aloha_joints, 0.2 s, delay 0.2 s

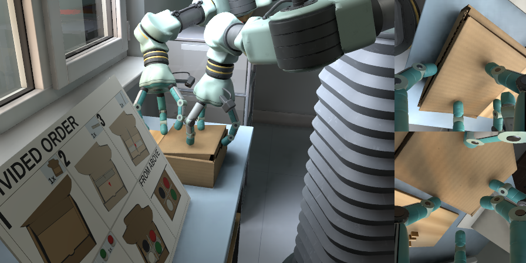R joints 73 17 -89 54 131 -74 -39, 602 -30 819, -7 54 -84, 10 84 53, 68, tips 0 -41 146, 37 21 147, -36 21 147. L joints 74 13 -96 92 -142 92 96, 500 -8 807, 15 -5 -99, 75 66 8, 80, tips 0 50 147, 41 -24 147, -39 -27 146. Torso joints 369. Base. Camera 608 850 1199, -9 -91 -41, -100 9 2
[1.291, 0.231, -1.668, 1.609, -2.483, 1.609, 1.680, 0.57, 0.000, 0.050, 0.147, 0.041, -0.024, 0.147, -0.039, -0.027, 0.146, 1.272, 0.302, -1.554, 0.936, 2.292, -1.293, -0.673, 0.48, 0.000, -0.041, 0.146, 0.037, 0.021, 0.147, -0.036, 0.021, 0.147, 0.369, 0.000, 0.000, 0.000]

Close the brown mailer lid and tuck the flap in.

[1.278, 0.203, -1.673, 1.522, -2.418, 1.619, 1.609, 0.58, 0.000, 0.050, 0.147, 0.043, -0.025, 0.147, -0.040, -0.026, 0.147, 1.264, 0.301, -1.552, 0.932, 2.292, -1.288, -0.680, 0.50, 0.000, -0.047, 0.148, 0.037, 0.021, 0.147, -0.036, 0.021, 0.147, 0.369, 0.000, 0.000, 0.000]
